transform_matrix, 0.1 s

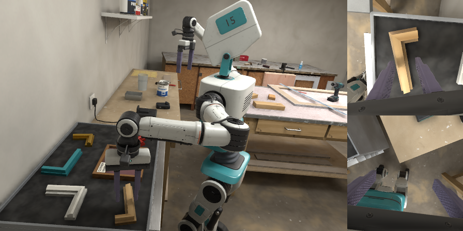R 353 -120 312, 0 0 -100, 0 -100 0, 128. L 123 655 45, 0 0 -100, 74 68 0, 46. Base. Camera -257 1118 592, 43 -82 -39, -86 -50 10
right matrix: 1.000 0.000 -0.001 0.353 0.000 -1.000 0.001 -0.120 -0.001 -0.001 -1.000 0.312; gripper: 0.128
left matrix: -0.678 0.735 0.003 0.123 0.735 0.678 0.003 0.655 0.000 0.004 -1.000 0.045; gripper: 0.046
base: 0.000 0.000 0.000

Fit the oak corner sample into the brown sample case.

right matrix: 1.000 0.000 0.000 0.353 0.000 -1.000 0.001 -0.119 0.000 -0.001 -1.000 0.312
left matrix: -0.697 0.717 0.003 0.115 0.717 0.697 0.003 0.651 0.000 0.004 -1.000 0.030
